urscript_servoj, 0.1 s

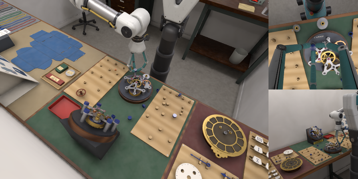R joints 78 40 -106 128 -110 76 -137, 275 -80 945, -3 2 -100, 67 74 -1, 15, tips 0 -15 198, 12 7 198, -11 7 198. Torso joints 505. Camera 827 175 1547, -56 -25 -79, -50 86 8
servoj([1.3690, 0.7000, -1.8482, 2.2293, -1.9203, 1.3342, -2.3951])
rq_move(233)
set_thumb([0.000, -0.015, 0.198])
set_index([0.012, 0.007, 0.198])
set_middle([-0.011, 0.007, 0.198])
set_torso([0.505])

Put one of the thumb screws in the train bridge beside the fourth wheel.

servoj([1.3636, 0.6989, -1.8516, 2.2242, -1.9272, 1.3301, -2.3965])
rq_move(255)
set_thumb([0.000, -0.007, 0.196])
set_index([0.002, -0.001, 0.194])
set_middle([0.000, 0.002, 0.194])
